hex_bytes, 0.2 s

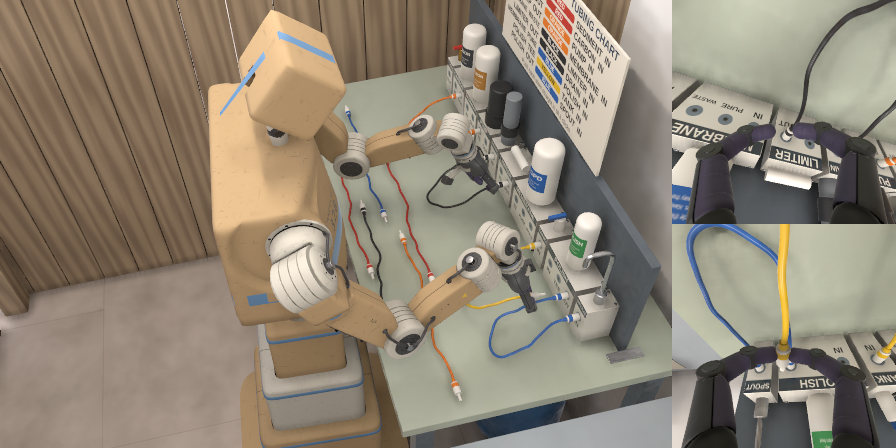R 342 1330 951, 41 91 5, -5 -3 100, 9, tips 0 -14 130, 0 12 130. L 289 1327 1298, 40 91 12, -54 14 83, 17, tips 0 17 130, 0 -16 130. Base. Camera 1428, -5 74 67, 100 7 0

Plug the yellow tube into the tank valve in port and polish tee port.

80181F7FB8087FF7FDFFF8008008008008008007F681D8078078037FDDCF80080080080080080081C8AE8B5
